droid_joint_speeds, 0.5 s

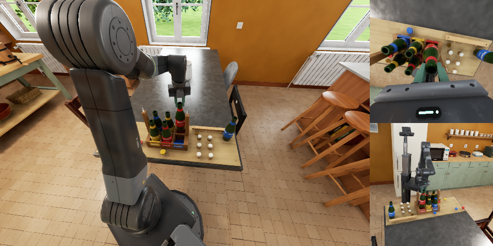R joints 58 29 80 0 71 -18, 263 -454 313, 0 0 -100, -64 -77 0, 28. Torso joints 484. Base. Head -49 48. Camera -117 -62 763, 44 -50 -74, -75 -66 0

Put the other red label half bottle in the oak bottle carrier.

[-0.01, 0.00, 0.01, 0.00, -0.01, 0.01, 0.87, 0.000, 0.000, 0.000, 0.000, 0.00, 0.00]
